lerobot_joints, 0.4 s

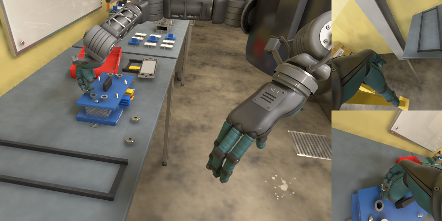R joints 88 47 -95 88 58 -104 121, 595 -357 89, 0 0 -100, 14 -99 0, 22, tips 16 28 124, 24 66 125, 5 65 125, -10 40 62. L joints 59 57 -40 126 58 -98 52, 496 235 229, 0 0 -100, -100 0 0, 96, tips 15 12 123, 21 -106 124, 4 -106 125, -12 -107 122. Torso joints 261. Base. Camera 792 433 533, -46 -69 -56, -85 53 5
{"right_j1.pos": 88.2, "right_j2.pos": 46.7, "right_j3.pos": -95.0, "right_j4.pos": 88.0, "right_j5.pos": 57.9, "right_j6.pos": -104.1, "right_j7.pos": 121.1, "right_grip.pos": 23, "right_thumb_x.pos": 15.9, "right_thumb_y.pos": 28.1, "right_thumb_z.pos": 124.1, "right_index_x.pos": 23.8, "right_index_y.pos": 65.5, "right_index_z.pos": 125.2, "right_middle_x.pos": 5.4, "right_middle_y.pos": 65.4, "right_middle_z.pos": 124.9, "right_ring_x.pos": -9.7, "right_ring_y.pos": 40.1, "right_ring_z.pos": 62.0, "left_j1.pos": 59.4, "left_j2.pos": 56.5, "left_j3.pos": -39.8, "left_j4.pos": 125.9, "left_j5.pos": 57.7, "left_j6.pos": -97.8, "left_j7.pos": 51.5, "left_grip.pos": 100, "left_thumb_x.pos": 15.1, "left_thumb_y.pos": 12.0, "left_thumb_z.pos": 123.1, "left_index_x.pos": 21.1, "left_index_y.pos": -105.7, "left_index_z.pos": 124.2, "left_middle_x.pos": 4.0, "left_middle_y.pos": -106.2, "left_middle_z.pos": 125.3, "left_ring_x.pos": -12.5, "left_ring_y.pos": -106.9, "left_ring_z.pos": 121.5, "t1.pos": 261.0, "forward.pos": 0.0, "left.pos": 0.0, "turn_left.pos": 0.0}

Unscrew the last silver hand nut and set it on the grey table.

{"right_j1.pos": 88.3, "right_j2.pos": 61.6, "right_j3.pos": -95.5, "right_j4.pos": 103.3, "right_j5.pos": 51.1, "right_j6.pos": -76.8, "right_j7.pos": 83.3, "right_grip.pos": 7, "right_thumb_x.pos": 15.5, "right_thumb_y.pos": 45.7, "right_thumb_z.pos": 118.7, "right_index_x.pos": 22.8, "right_index_y.pos": 57.1, "right_index_z.pos": 122.8, "right_middle_x.pos": 5.5, "right_middle_y.pos": 55.6, "right_middle_z.pos": 122.0, "right_ring_x.pos": -9.7, "right_ring_y.pos": 40.6, "right_ring_z.pos": 57.7, "left_j1.pos": 59.3, "left_j2.pos": 56.7, "left_j3.pos": -39.9, "left_j4.pos": 125.9, "left_j5.pos": 57.6, "left_j6.pos": -97.7, "left_j7.pos": 51.5, "left_grip.pos": 100, "left_thumb_x.pos": 15.1, "left_thumb_y.pos": 12.0, "left_thumb_z.pos": 123.1, "left_index_x.pos": 21.1, "left_index_y.pos": -105.7, "left_index_z.pos": 124.2, "left_middle_x.pos": 4.0, "left_middle_y.pos": -106.2, "left_middle_z.pos": 125.3, "left_ring_x.pos": -12.5, "left_ring_y.pos": -106.9, "left_ring_z.pos": 121.5, "t1.pos": 262.1, "forward.pos": 0.0, "left.pos": 0.0, "turn_left.pos": 0.0}
